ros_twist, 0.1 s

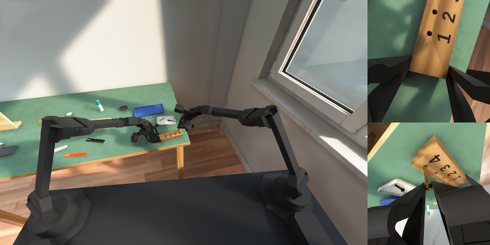R 505 -29 61, 18 62 -77, -97 25 -3, 10. L 459 97 13, 12 -45 -88, -96 -27 1, 50. Camera -126 -7 710, 71 -6 -70, -9 -100 0

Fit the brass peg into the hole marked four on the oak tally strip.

right_twist: {linear: {x: 0.009, y: 0.003, z: 0.000}, angular: {x: 0.01, y: -0.04, z: -0.02}}
right_gripper: {position: 0.006}
left_twist: {linear: {x: -0.001, y: -0.003, z: -0.001}, angular: {x: 0.00, y: 0.00, z: 0.00}}
left_gripper: {position: 0.045}
